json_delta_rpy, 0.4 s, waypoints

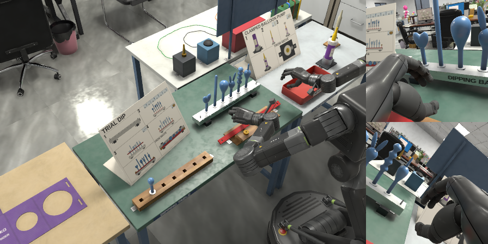R 494 -30 155, 59 20 -79, 75 22 62, 34, tips 15 23 124, 23 71 126, 6 72 125, -10 40 66, -21 39 60. L 482 278 78, 65 -10 -75, -58 -71 -41, 34, tips 15 -22 124, 24 -71 125, 6 -71 125, -10 -40 66, -22 -39 59. Base. Camera -556 1127 1376, 62 -32 -71, -48 -87 -3

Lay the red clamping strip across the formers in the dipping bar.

{"right": {"position": {"x": -14.6, "y": 20.5, "z": -64.5}, "rotation": {"roll": 0.1, "pitch": 12.3, "yaw": -2.4}, "thumb": {"thumb_x": 0.2, "thumb_y": 0.1, "thumb_z": 0.2}, "index": {"index_x": 0.0, "index_y": -0.1, "index_z": 0.0}, "middle": {"middle_x": 0.0, "middle_y": 0.2, "middle_z": 0.1}, "ring": {"ring_x": -0.1, "ring_y": -0.1, "ring_z": -0.7}, "little": {"little_x": 0.7, "little_y": 0.1, "little_z": -0.7}}, "left": {"position": {"x": -56.8, "y": 90.5, "z": -7.6}, "rotation": {"roll": 12.6, "pitch": 12.5, "yaw": -18.9}, "thumb": {"thumb_x": 0.1, "thumb_y": 0.4, "thumb_z": 0.0}, "index": {"index_x": 0.0, "index_y": -0.4, "index_z": 0.0}, "ring": {"ring_x": -0.1, "ring_y": 0.3, "ring_z": 0.4}, "little": {"little_x": 0.2, "little_y": 0.0, "little_z": 0.1}}, "base": {"forward": -0.1, "left": 0.0, "turn_left": 0.0}}
